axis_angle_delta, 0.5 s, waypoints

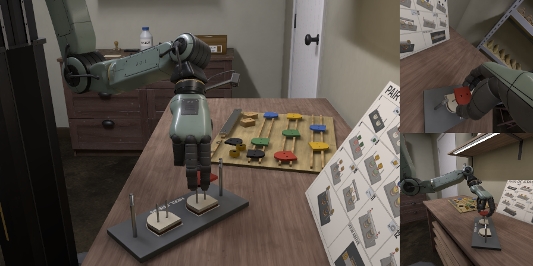R 528 -232 89, 0 0 -100, 24 -97 0, 52, tips 20 19 149, 31 90 150, 8 90 150, -13 51 67. Base. Camera 737 -925 452, -27 90 -35, 96 28 -2

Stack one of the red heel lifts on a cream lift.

position: -0.1 -0.1 -0.5; rotation: -0.97 -0.20 -0.12 0.4; gripper: 3.7; thumb: -0.1 1.0 -0.1; index: -0.1 -0.5 -0.1; middle: 0.0 -0.6 -0.1; ring: 0.0 0.0 0.0
base: 0.0 0.0 0.1
